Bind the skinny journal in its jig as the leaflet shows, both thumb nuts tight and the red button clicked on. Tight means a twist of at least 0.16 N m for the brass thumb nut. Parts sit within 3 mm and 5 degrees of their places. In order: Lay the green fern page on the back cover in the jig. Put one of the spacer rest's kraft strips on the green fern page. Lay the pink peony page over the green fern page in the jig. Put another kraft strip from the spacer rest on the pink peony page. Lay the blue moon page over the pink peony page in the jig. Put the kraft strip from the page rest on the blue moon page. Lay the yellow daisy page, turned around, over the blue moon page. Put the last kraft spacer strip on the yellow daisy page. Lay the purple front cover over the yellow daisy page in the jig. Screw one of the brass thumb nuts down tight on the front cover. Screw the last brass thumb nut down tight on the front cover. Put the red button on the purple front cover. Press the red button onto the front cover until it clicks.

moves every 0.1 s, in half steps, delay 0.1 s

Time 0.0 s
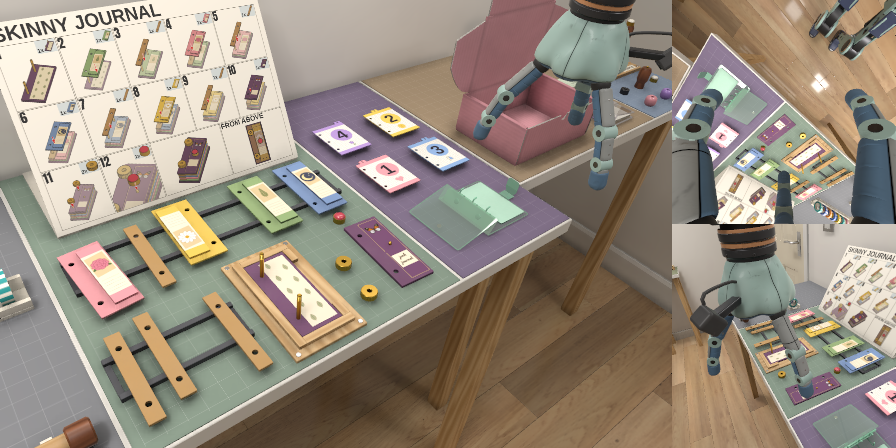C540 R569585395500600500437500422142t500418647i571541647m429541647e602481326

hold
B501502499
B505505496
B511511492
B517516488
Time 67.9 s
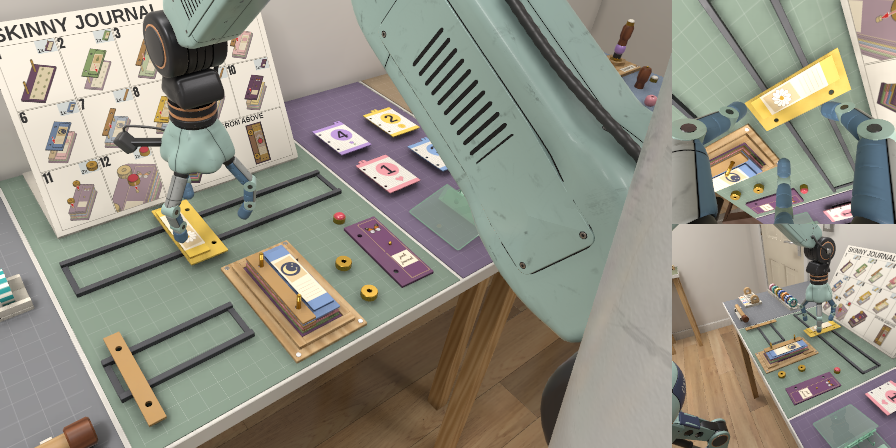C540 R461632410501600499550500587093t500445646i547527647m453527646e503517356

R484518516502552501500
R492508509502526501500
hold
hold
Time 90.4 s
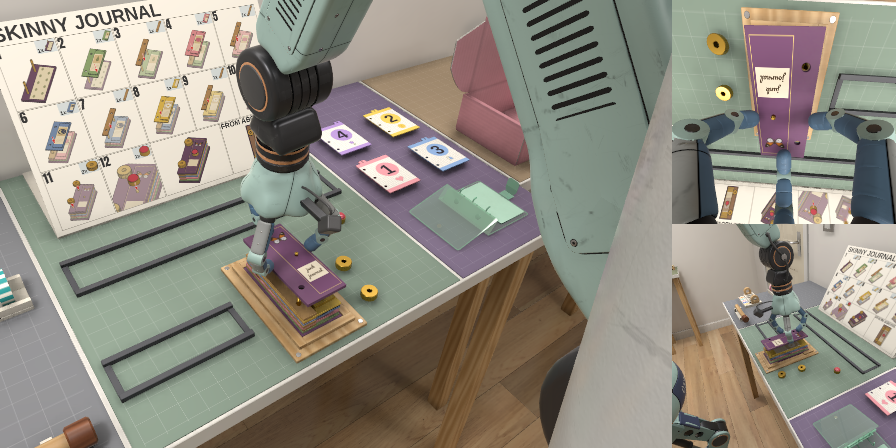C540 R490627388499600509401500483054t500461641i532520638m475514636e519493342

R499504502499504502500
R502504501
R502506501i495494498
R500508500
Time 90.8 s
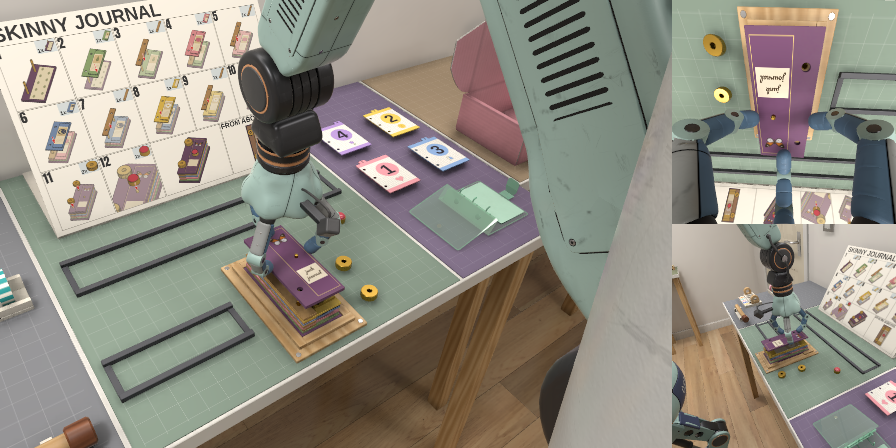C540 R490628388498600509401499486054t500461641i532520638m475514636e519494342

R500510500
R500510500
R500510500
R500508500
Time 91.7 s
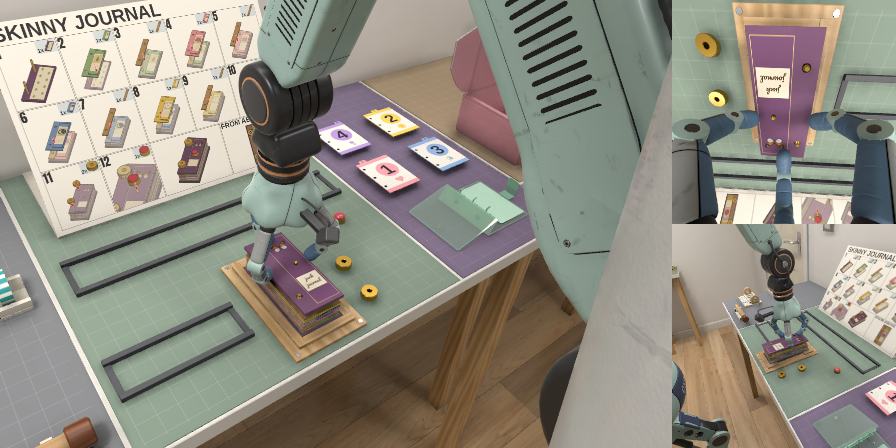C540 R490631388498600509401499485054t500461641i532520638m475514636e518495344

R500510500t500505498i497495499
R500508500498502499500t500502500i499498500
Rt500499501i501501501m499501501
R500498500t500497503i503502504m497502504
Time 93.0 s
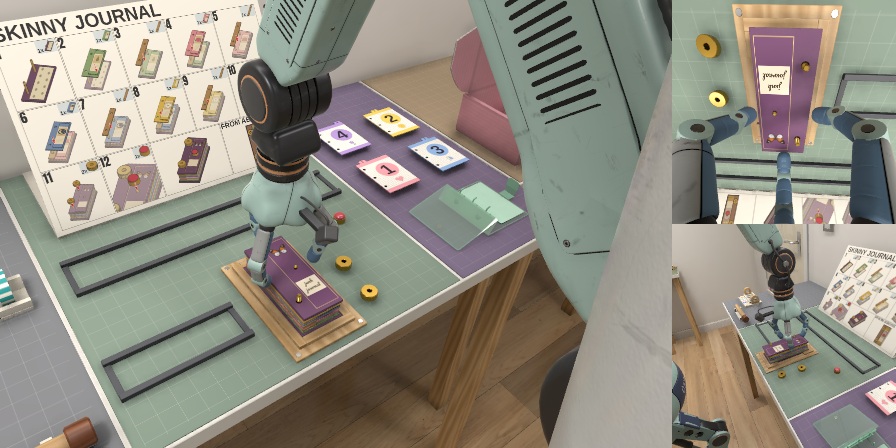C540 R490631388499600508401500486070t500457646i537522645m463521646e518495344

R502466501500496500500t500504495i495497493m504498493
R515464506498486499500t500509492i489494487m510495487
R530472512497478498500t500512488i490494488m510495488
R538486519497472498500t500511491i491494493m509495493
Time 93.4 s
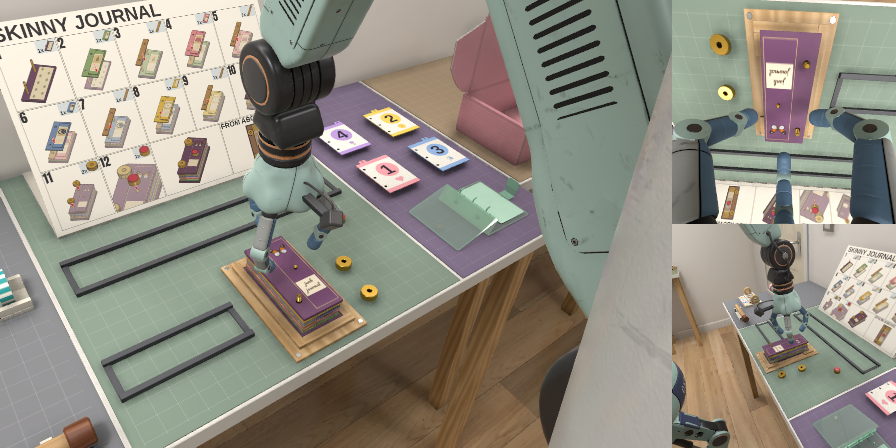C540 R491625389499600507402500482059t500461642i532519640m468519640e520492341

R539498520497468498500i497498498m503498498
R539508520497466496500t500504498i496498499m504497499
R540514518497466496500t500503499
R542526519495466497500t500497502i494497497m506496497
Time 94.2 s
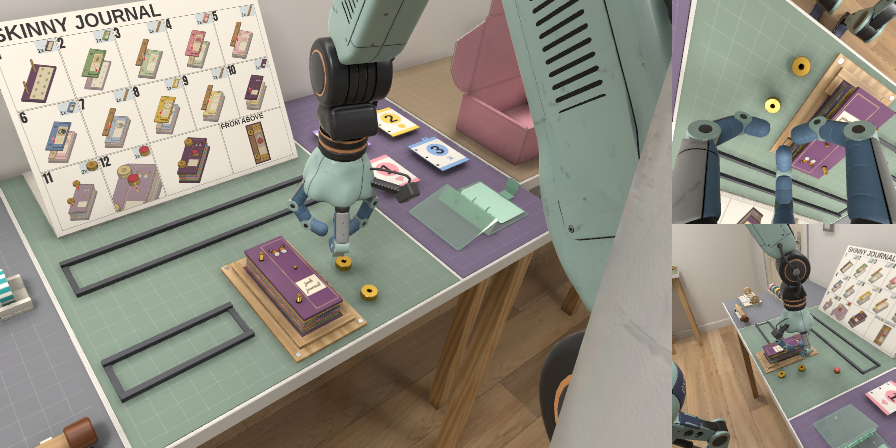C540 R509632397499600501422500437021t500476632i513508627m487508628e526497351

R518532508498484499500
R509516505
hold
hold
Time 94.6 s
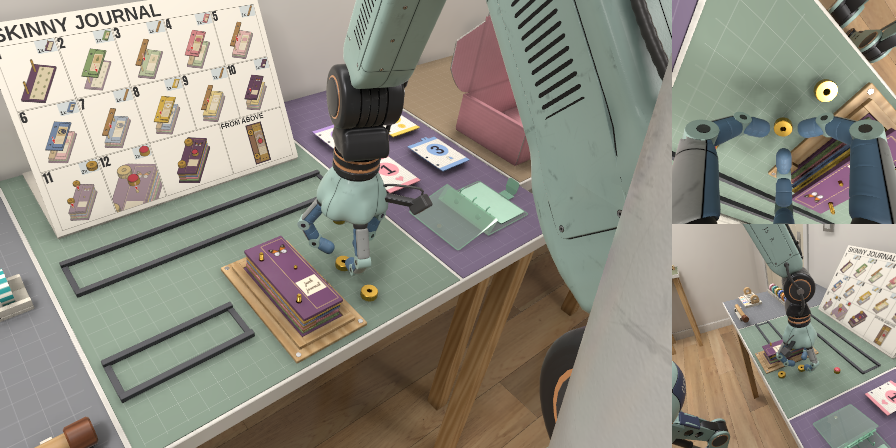C540 R513640399500600499430499428035t500474633i522513633m478512633e526502357

hold
R498516499
R496530500501500498500
R496530503
R499522502
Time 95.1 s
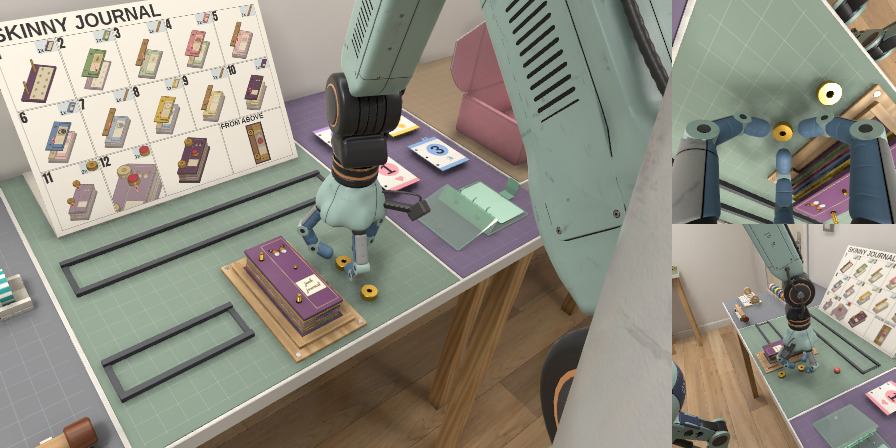C540 R513643399500600500430500428035t500474633i522513633m478513633e525504358

R500512500
hold
hold
Rt500507500i495497500m506497500
Rt500502499i499499499m502499499
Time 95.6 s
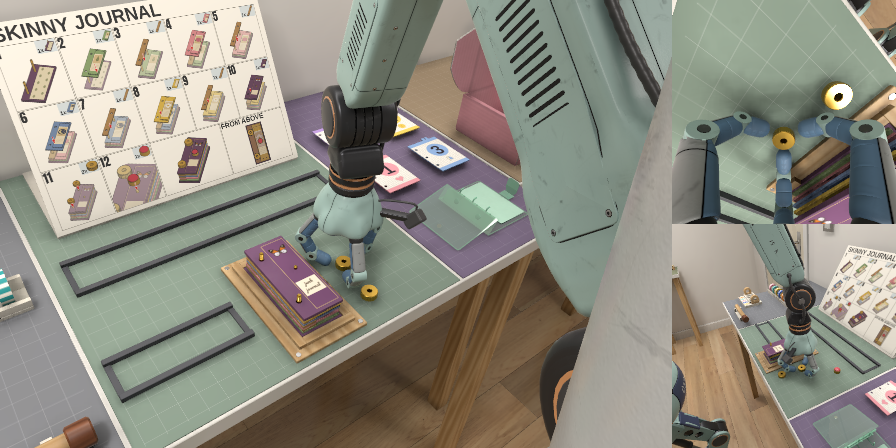C540 R512646399501600500430500428035t500474633i522513633m478513633e525506360

Rt500503499i496498498m504498498
Rt500504500i496498500m505497500
Rt500508501m504498501
Rt500503500i497498501
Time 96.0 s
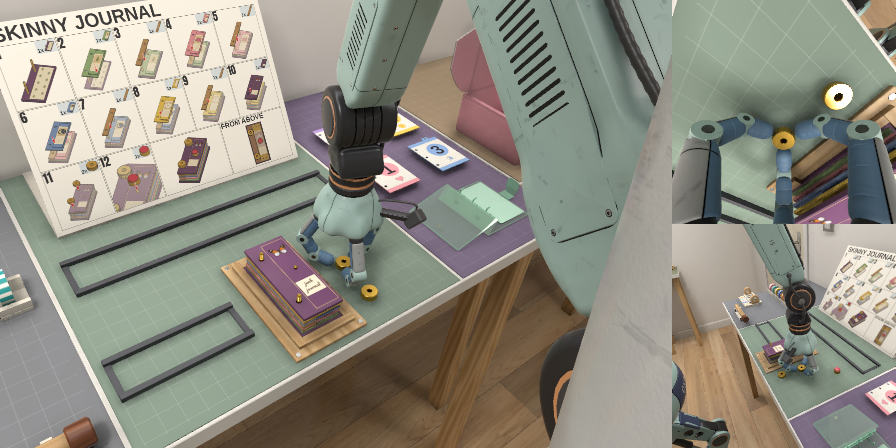C540 R512646399501600500430500428026t500479632i518511632m482510632e525506360

Rt500498500i496498500m502499500
Rt500500498i498498498m503498498
Rt500503498i496497497m505497497
Ri497498497
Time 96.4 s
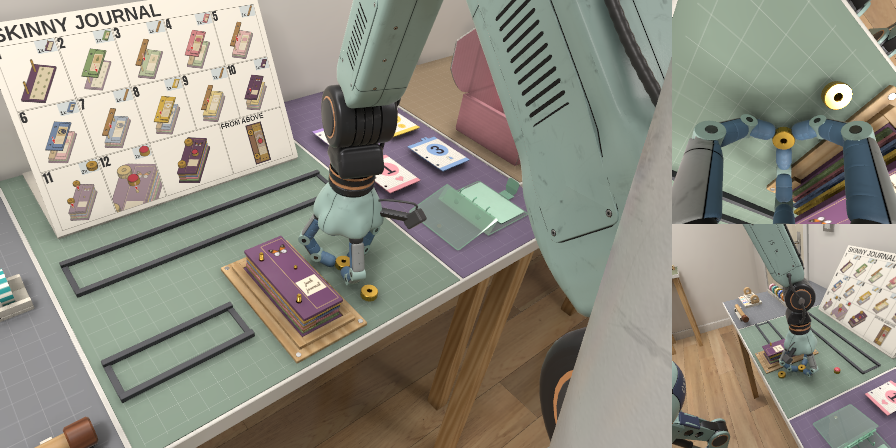C540 R512646399501600500430500428021t500480633i516509633m484509633e525506360

Ri496498498
hold
hold
R500492500
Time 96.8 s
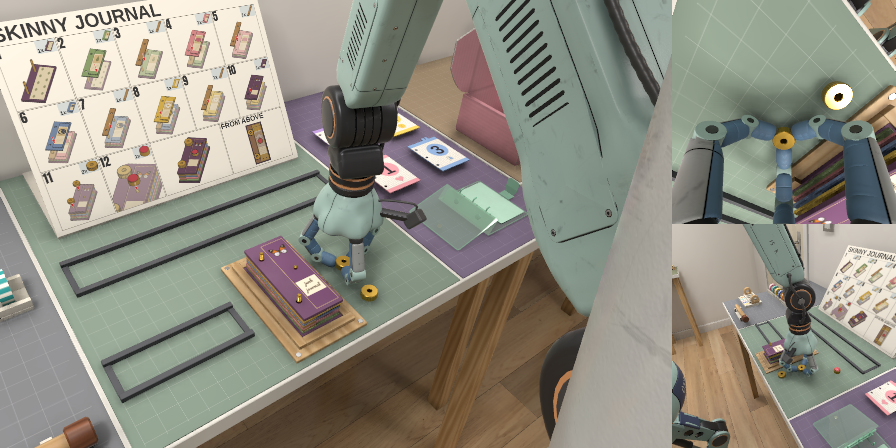C540 R512646399501600500430500428020t500482632i516509632m485509632e525506360

R500482500
R498466499500496500500
R493450496500492500500
R483428493500482500500
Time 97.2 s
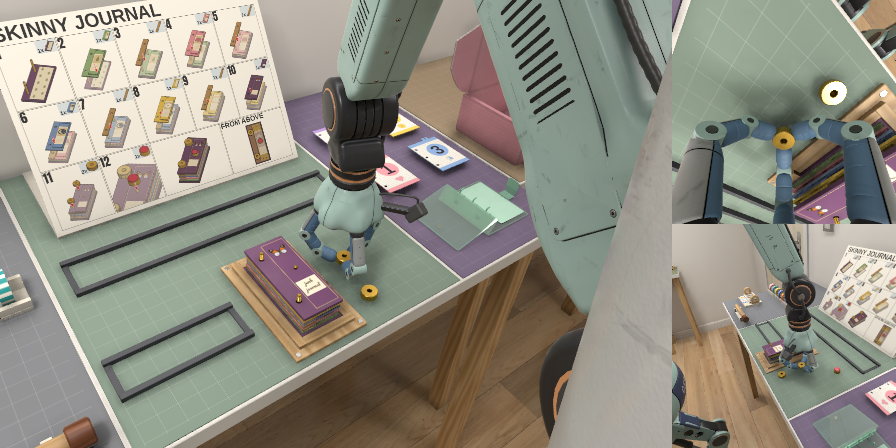C540 R512642399501600500431501427020t500482632i516509632m485509632e525504358

R469418490500470500500
R451436484498450499500
R438462479498434499500m504497497
R429484479498428499500
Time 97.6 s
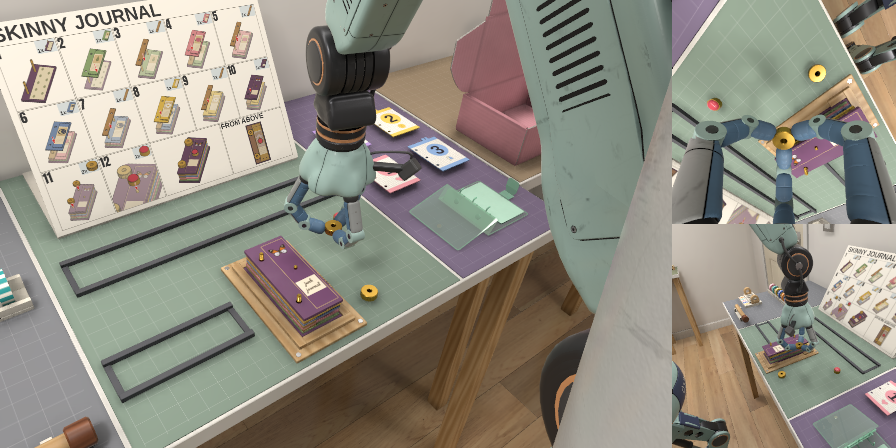C540 R506627397501600500450501413020t500482632i516508632m485509632e525495348

R430498477500428500500
R436506480499430502500
R444508482499438502500
R456508484500452500500
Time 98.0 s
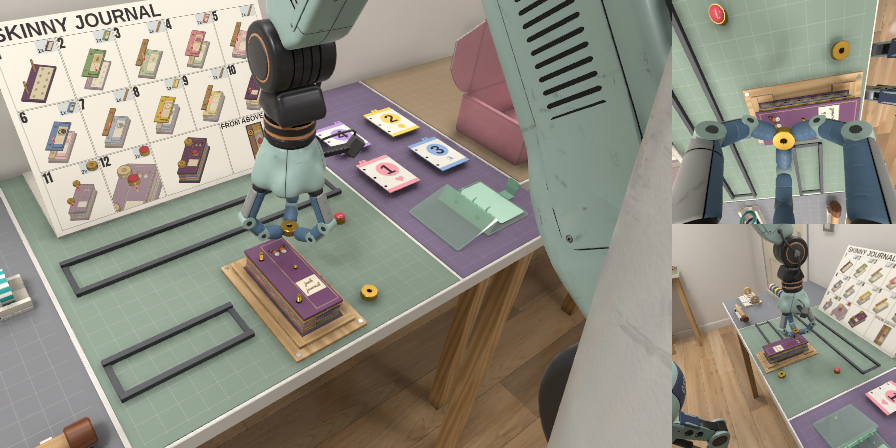C540 R491625392501600500502500400019t500482632i516509632m485508632e519495345

R469506490500468500500
R484504496499484502500
Rm503497498
R500500500
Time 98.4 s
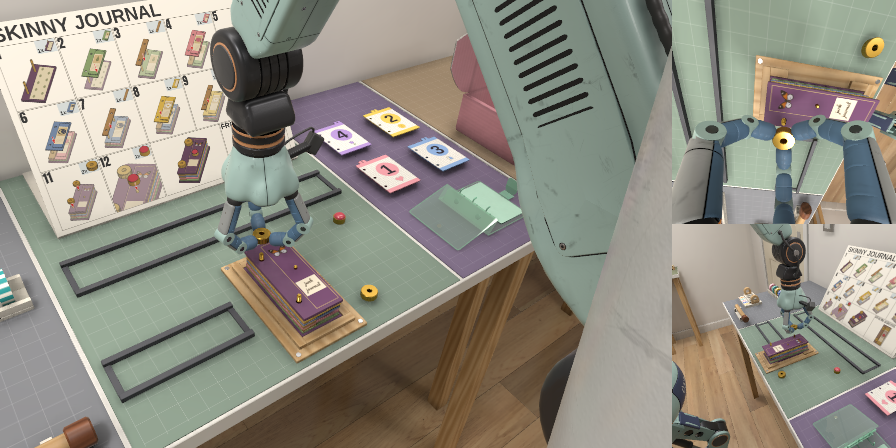C540 R484627390501600500528500404019t500482632i516509632m485508632e516497345

hold
R501502498500500500500
R501512498
R500522500
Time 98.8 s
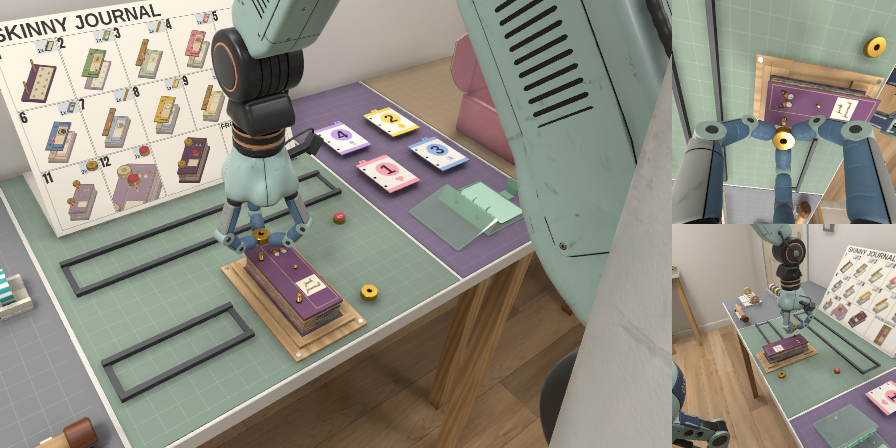C540 R484627390500600500528500404020t500482632i516508632m485508632e516497345

R499522502
R500518500
R500514500
R500512500
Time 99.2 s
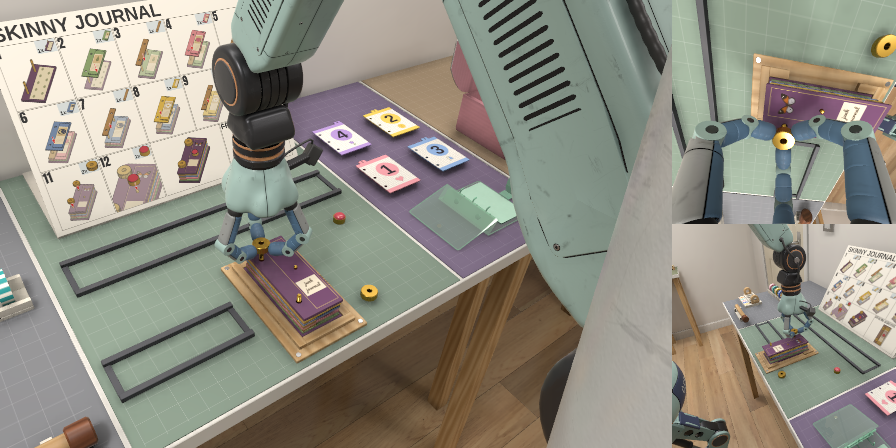C540 R484631390500600500528500404020t500482632i516508632m485508632e514499347

R500510500
R500510500
hold
R500502500
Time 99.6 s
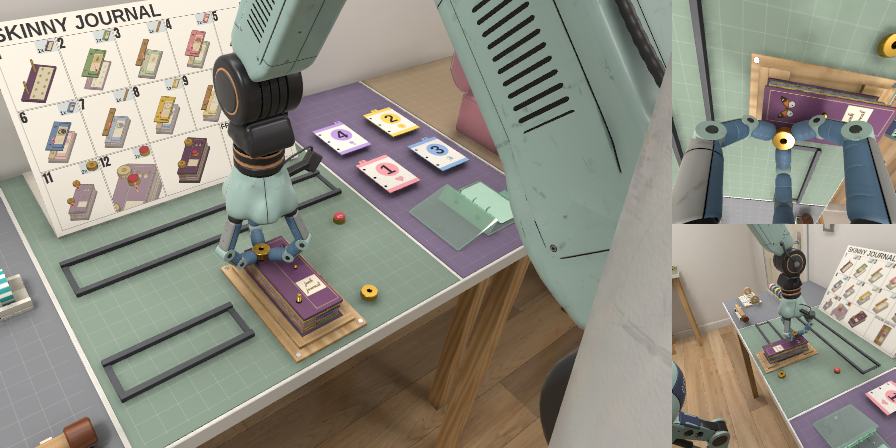C540 R484634390500600500528500404020t500482632i516508632m485508632e514501348

hold
hold
R500500500500548500500t500503499i495497497m504497498
R500500500500598500500
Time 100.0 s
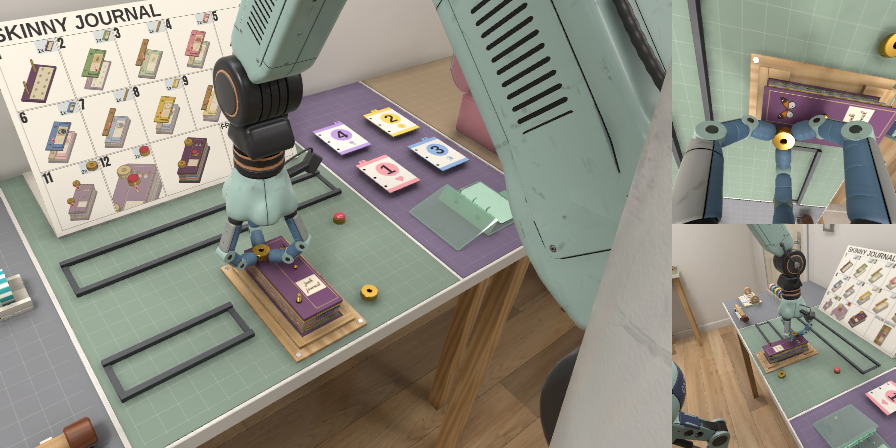C540 R484634390500600500524500403019t500482632i516508632m485508632e514501348

R500500500500616500500
R502502501500618500500i495498497m504496497
R502502501500616500500
R502500501500616500500
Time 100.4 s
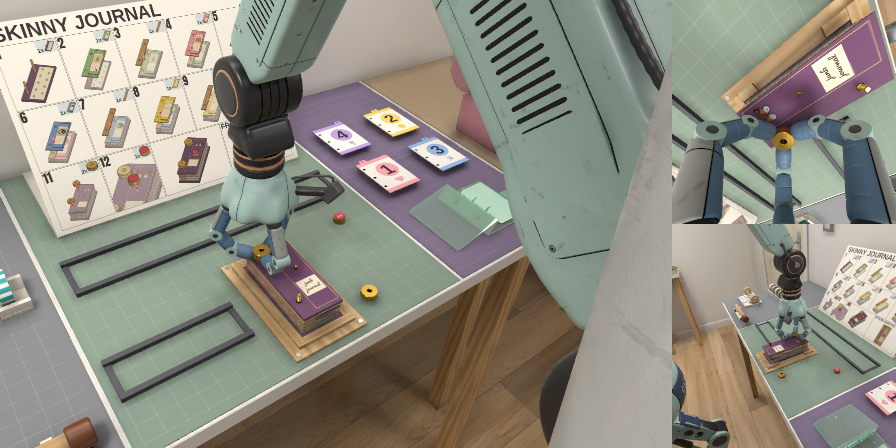C540 R484634390500600500442500419019t500482632i515508632m485508632e513501348

R502500501500618500500
R500500500502618501500
R501500498502618501500
R503500499500618500500
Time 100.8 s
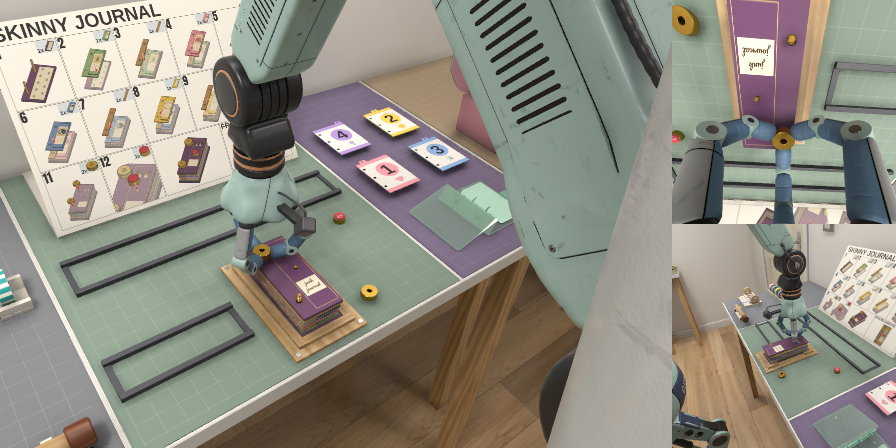C540 R484634390500600500400500493019t500482632i515508632m485508632e514501348

R502502501500618500500
R501502498500618500500
R501500498502618501500
R501500498502616501500
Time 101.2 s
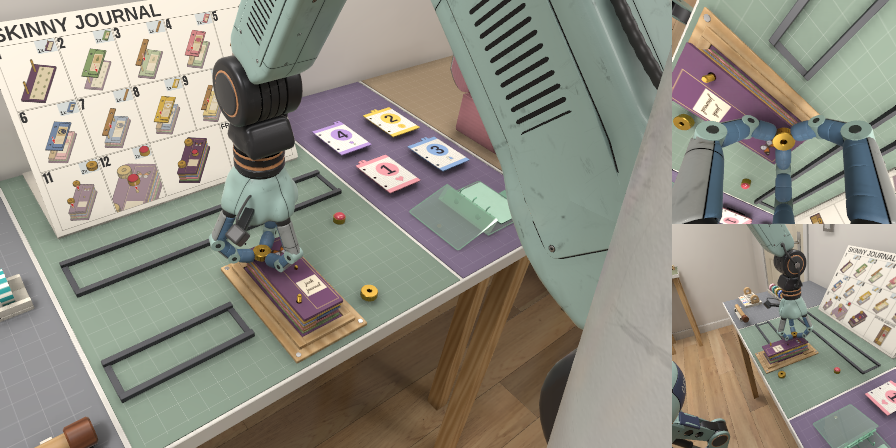C540 R484634390501600500432501573019t500482632i515508632m485508632e513501348

R501500498500616500500
R501500498500618500500
R501502498502618501500
R501500498502618501500
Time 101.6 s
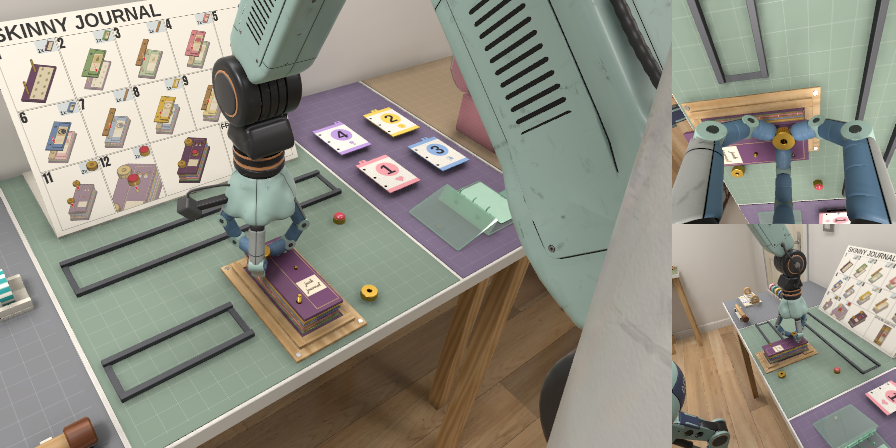C540 R484634390501600500512500599019t500482632i515508632m485508632e513501348

R501500498502618501500
R501502498502618501500
R500500500502618501500
R498500499502618501500
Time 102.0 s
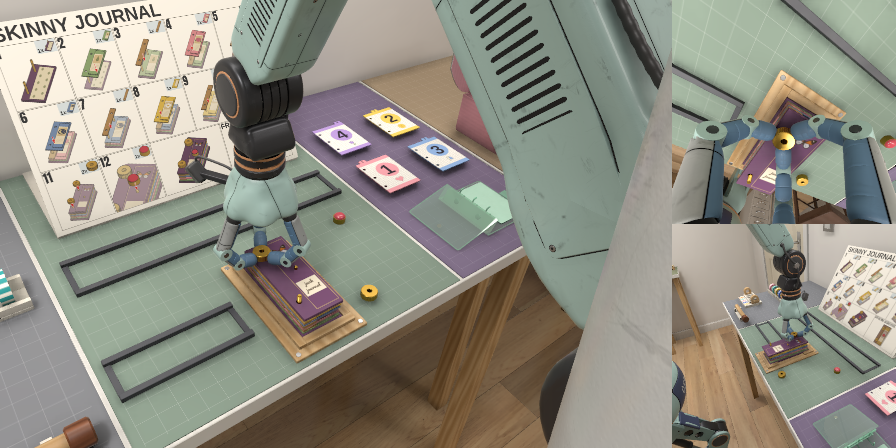C540 R484634390501600500584499553019t500482632i516508632m485508632e513501348

R498500499502618501500
R500500500500618500500
R500502500500618500500
R500502500502610501500i496499498m503497498
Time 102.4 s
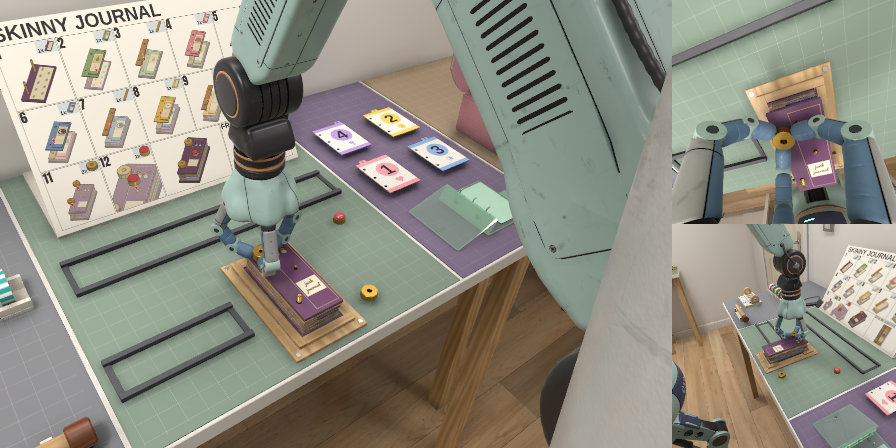C540 R484634389501600500595499469019t500482632i516508632m485508632e513501348

R500500500502570501500t500501500i499500500m501499500
R499500502500528500500t500499500i501501500m499501500
Rt500497500i503502500m497502500
R500502500500492500500t500495500i504502500m496502500
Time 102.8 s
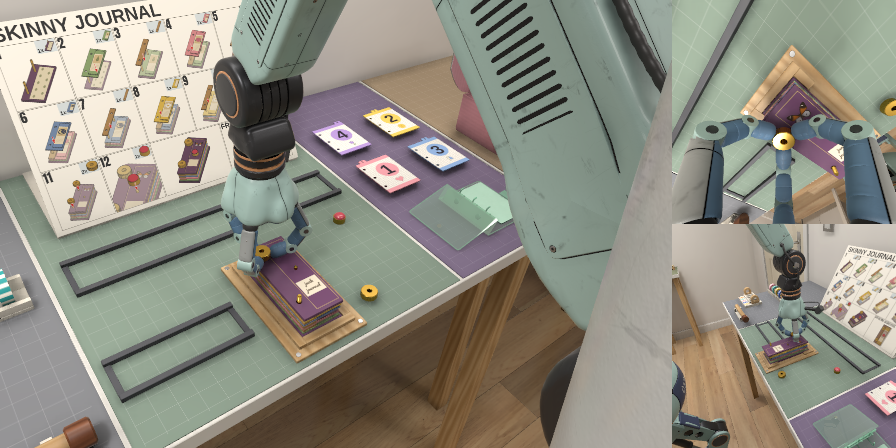C540 R484634390500600500573500432021t500481633i517508632m484509633e513501348

R500500500500448500500
R500500500500404500500
R500500500498384499500i501501500m498501500
R500500500498380499500m499501500
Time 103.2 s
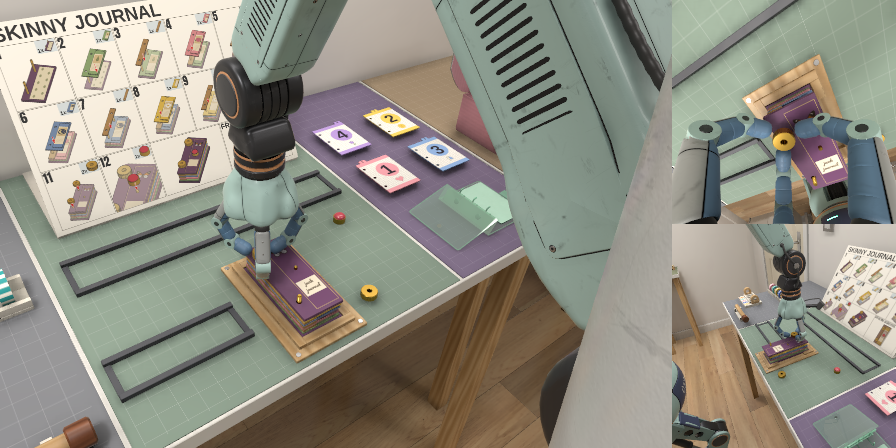C540 R484634390500600500596500473029t500477633i520510632m481510633e513501348

R500500500500382500500i500501500m499501500
R500500500500380500500
R500500500500380500500
R500500500498380499500
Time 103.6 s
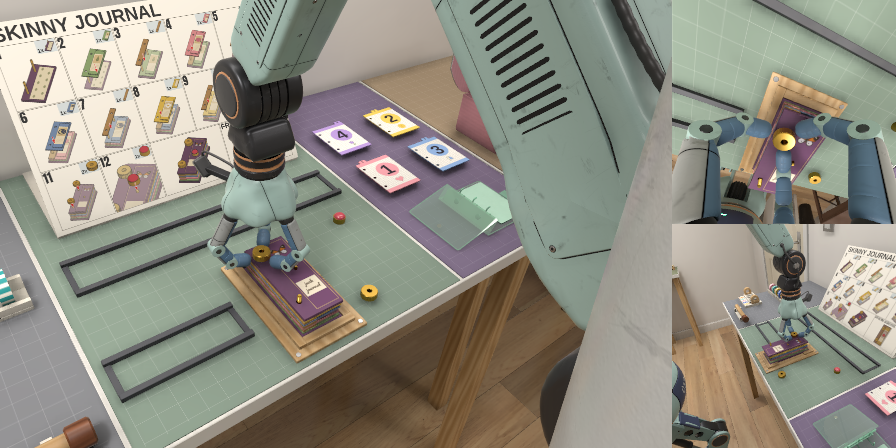C540 R484634390500600500581499559030t500476633i520511632m480511633e513501348

R502500501498380499500
R500500500500380500500
R500500500500380500500
R500498500498380499500
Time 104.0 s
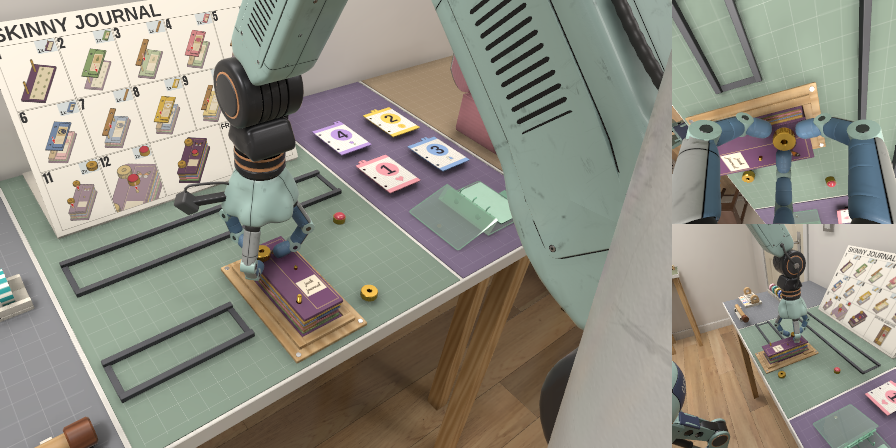C540 R484634390500600500504500600030t500476633i520511632m480511633e513501348

R500500500498382499500
R500500500500382500500
R500500500500380500500
R500500500498378499500
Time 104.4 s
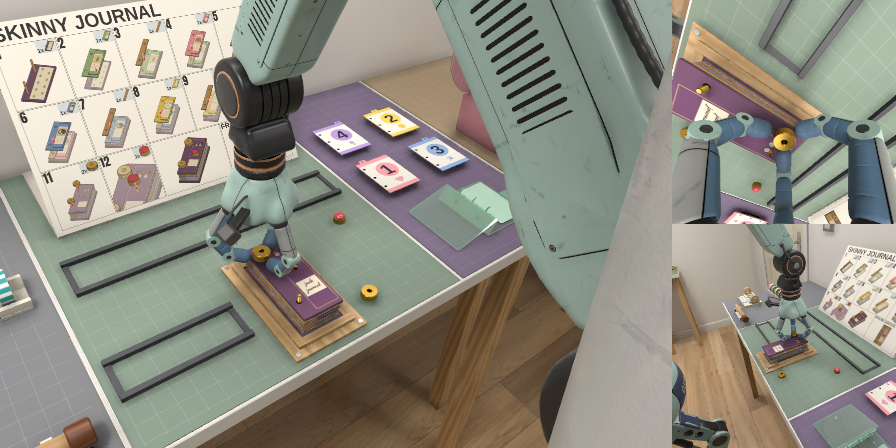C540 R484634390500600500425500566030t500476633i520511632m480511633e514501348

R500500500498380499500
R500500500500382500500
R500500500500382500500
R500500500501382498500
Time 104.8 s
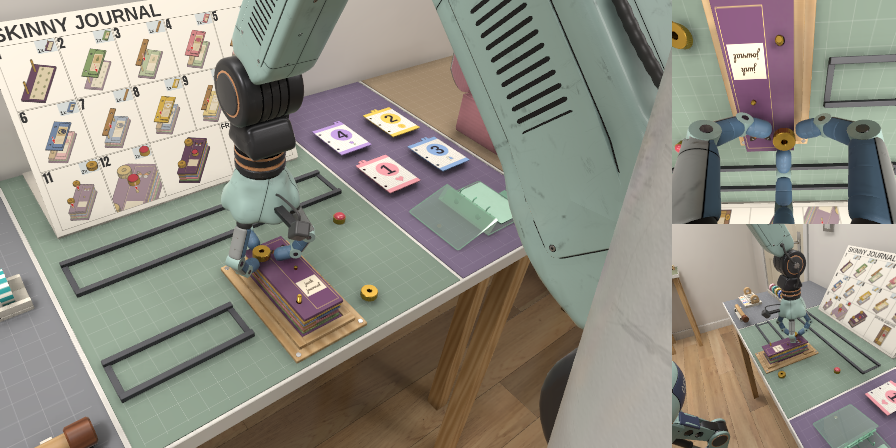C540 R484634390500600500402500482030t500476633i520511632m480511633e514501348

R500500500501380498500
R500498500498380499500
R500498500498380499500
R500500500500380500500t500506500i496498501m505498500
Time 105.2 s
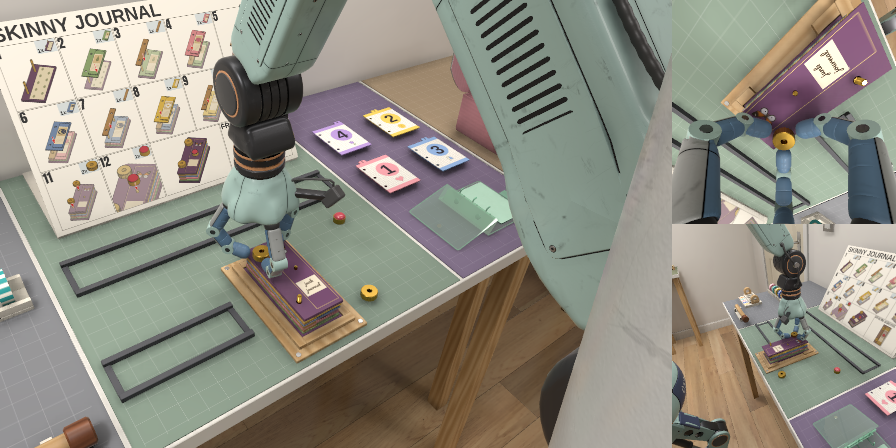C540 R484634390500600500453500412030t500476633i520511632m480511633e514501348

R500500500500380500500
R500500500498388499500i496498500
R500500500500430500500t500504500i495497500m504497500
Rt500499499i499499499m501499499
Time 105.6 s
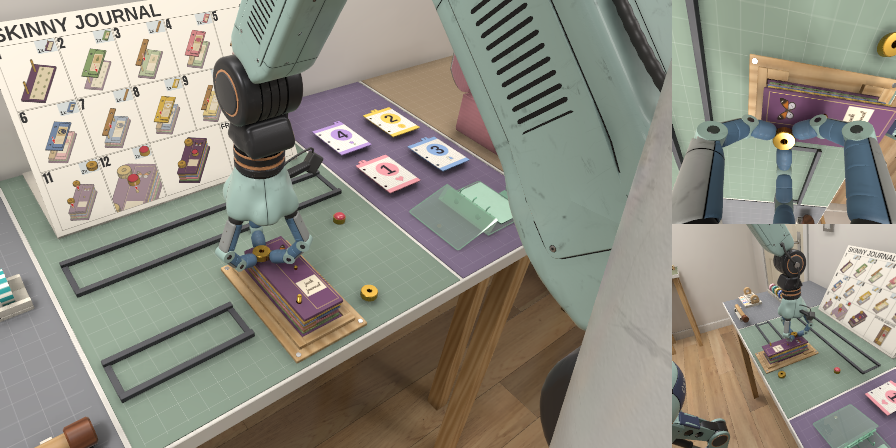C540 R484634390501600500533500406021t500482633i516509633m484510633e514501348

R500500500500496500500t500501498i497498497m504498497
Rt500503497i495497496m506498496
Rt500503498
R500500500500510500500t500503498
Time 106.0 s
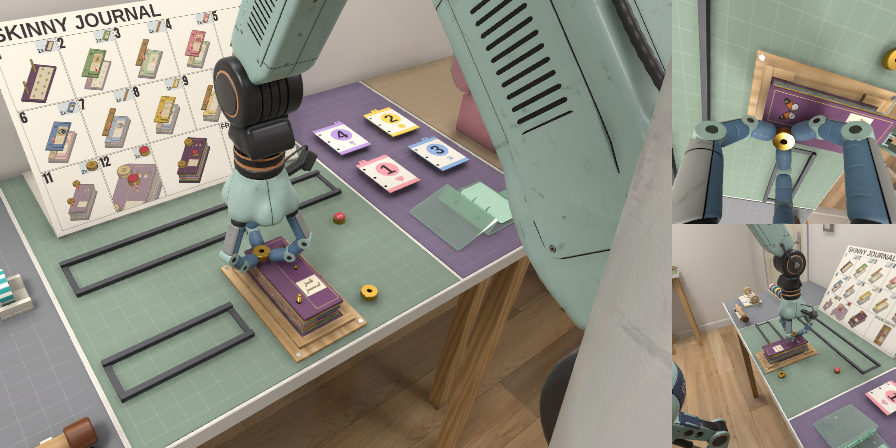C540 R484634390500600500538500408020t500482632i515509632m485509632e514501348

R500500500500550500500t500503499
R500500500500594500500
R500498500500616500500m504497498
R500500500502620501500
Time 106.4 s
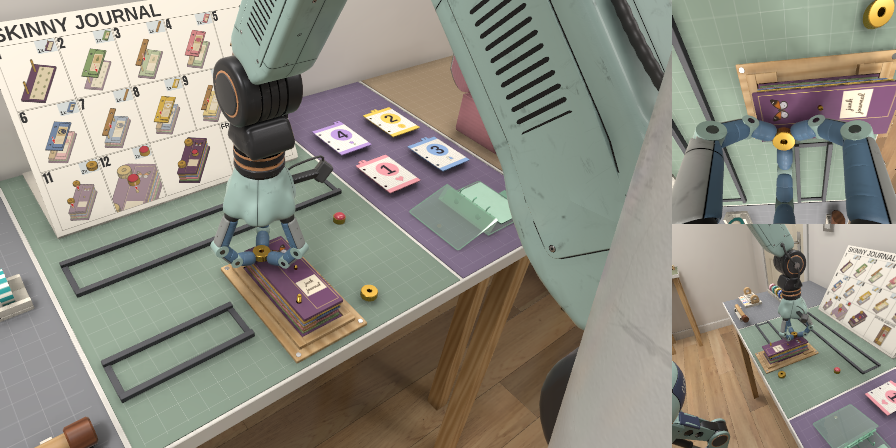C540 R484634390500600500491500400019t500482632i516508632m485509632e513501348

R500500500502620501500
R500500500500620500500
R500500500500620500500
R500500500500618500500
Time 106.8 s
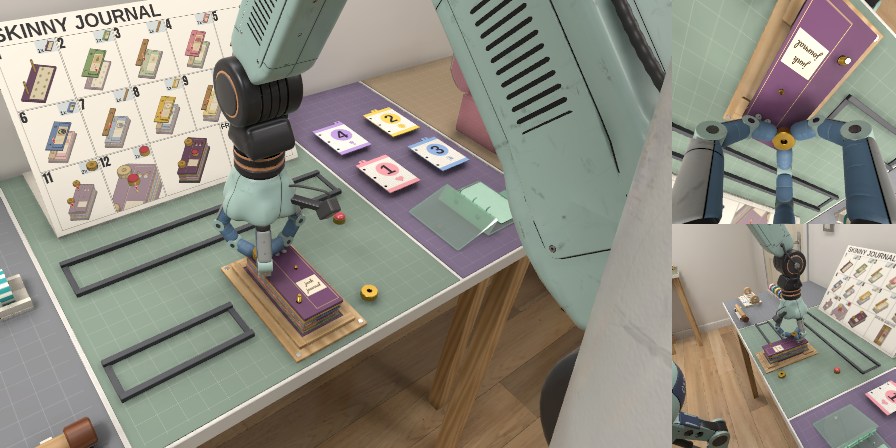C540 R484634390500600500416500445019t500482632i516508632m485509632e513501348

R500500500500618500500
R500500500502618501500
R500500500502620501500m504496497
R500500500500622500500
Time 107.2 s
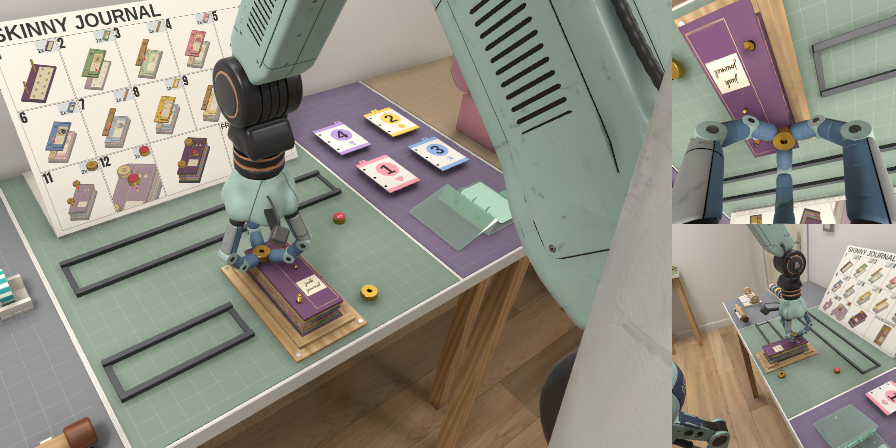C540 R484634390500600500405500531019t500482632i516508632m485509632e513501348

R500500500500620500500
R500500500502618501500
R500500500502618501500
R500500500502620501500
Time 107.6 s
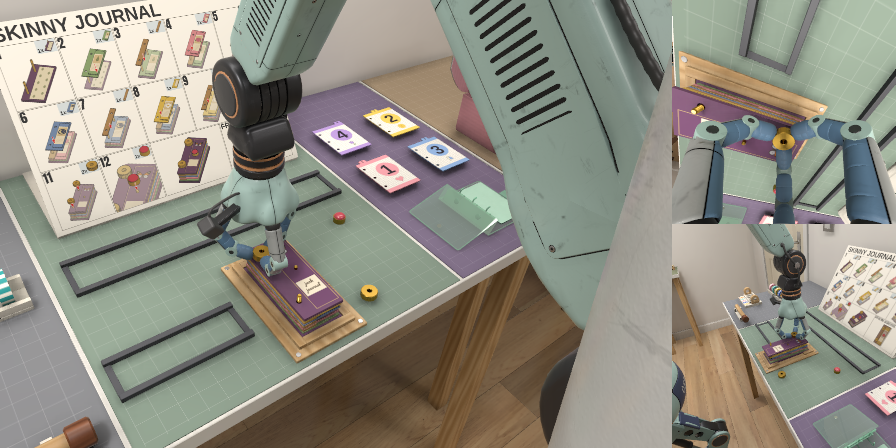C540 R484634390501600500465500594019t500482632i516508632m485509632e513501348

R500500500500620500500
R500500500500620500500
R500500500502620501500
R500500500502620501500
